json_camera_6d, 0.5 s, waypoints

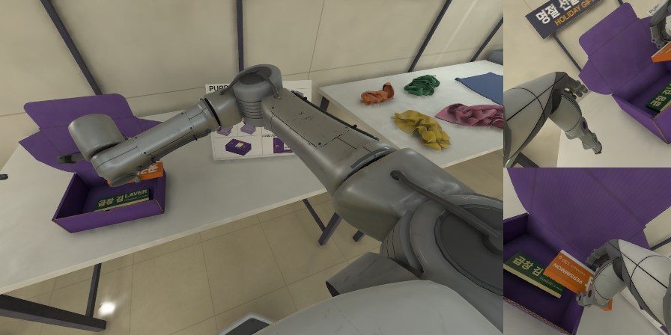R -358 10 617, 0 70 72, -30 -68 67, 51, tips 13 15 134, 25 82 135, 7 82 135, -12 82 132. L -659 84 499, -2 24 97, 3 97 -24, 104, tips 9 11 133, 25 -113 135, 6 -113 136, -12 -113 132. Base. Head -27 46. Camera 1390, 0 -69 -72
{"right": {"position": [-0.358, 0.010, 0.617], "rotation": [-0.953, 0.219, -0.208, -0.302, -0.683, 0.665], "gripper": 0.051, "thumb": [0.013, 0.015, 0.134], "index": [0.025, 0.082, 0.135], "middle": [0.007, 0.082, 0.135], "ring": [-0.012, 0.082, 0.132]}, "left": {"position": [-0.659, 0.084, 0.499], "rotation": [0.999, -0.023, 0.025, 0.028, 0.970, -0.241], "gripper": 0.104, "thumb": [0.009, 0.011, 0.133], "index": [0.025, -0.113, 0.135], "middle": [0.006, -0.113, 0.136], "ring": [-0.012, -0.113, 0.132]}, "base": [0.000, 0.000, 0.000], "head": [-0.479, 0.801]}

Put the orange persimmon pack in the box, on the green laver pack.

{"right": {"position": [-0.450, 0.054, 0.629], "rotation": [-0.965, 0.184, -0.189, -0.264, -0.697, 0.667], "gripper": 0.036, "thumb": [0.013, 0.029, 0.132], "index": [0.024, 0.075, 0.135], "middle": [0.006, 0.078, 0.134], "ring": [-0.012, 0.079, 0.131]}, "left": {"position": [-0.660, 0.084, 0.499], "rotation": [0.999, -0.023, 0.025, 0.028, 0.970, -0.240], "gripper": 0.104, "thumb": [0.008, 0.011, 0.133], "index": [0.025, -0.112, 0.135], "middle": [0.007, -0.113, 0.135], "ring": [-0.012, -0.113, 0.132]}, "base": [0.000, 0.000, 0.000], "head": [-0.477, 0.800]}
